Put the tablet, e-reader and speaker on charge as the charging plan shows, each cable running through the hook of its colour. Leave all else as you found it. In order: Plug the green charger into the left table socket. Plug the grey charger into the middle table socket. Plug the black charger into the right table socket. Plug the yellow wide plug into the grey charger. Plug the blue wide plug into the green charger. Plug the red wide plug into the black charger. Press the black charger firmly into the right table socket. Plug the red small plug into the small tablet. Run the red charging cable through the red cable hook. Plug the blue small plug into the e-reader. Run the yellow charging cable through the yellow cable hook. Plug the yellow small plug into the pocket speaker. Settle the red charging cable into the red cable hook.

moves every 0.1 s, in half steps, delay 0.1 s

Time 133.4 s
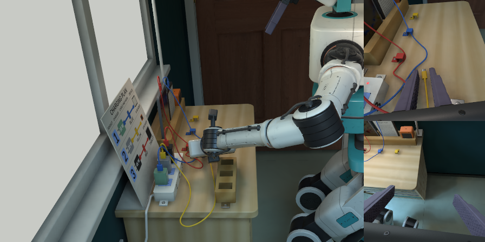C527 R574614651448585494516517597128e652596701 L505679541493561579600500508023e562608442

hold
hold
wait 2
L506486507
L514470518498502499500
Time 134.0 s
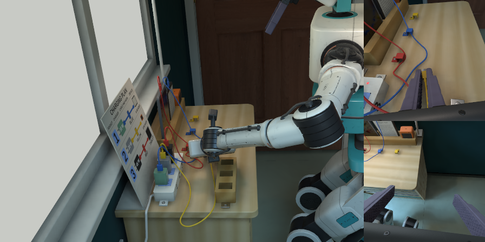C527 R574614651448585494516517597128e652596701 L505679541493561579600500508010e562608442

L526470549500508500500
L534480579500512500500
L530492595500510500500
L522498600500506500500
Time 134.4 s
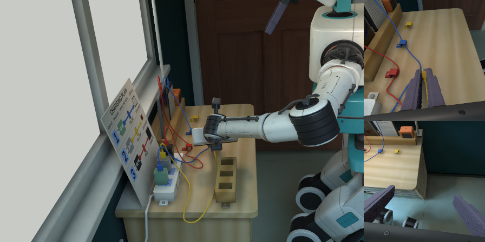C527 R573614651448585494516516597128e652596701 L511673551498562579600500503010e559607444

L510502602502500501500e424480559
L497504604502494501500e420476570
L485504601500488500500e422474582
L477504600500486500500e427474590
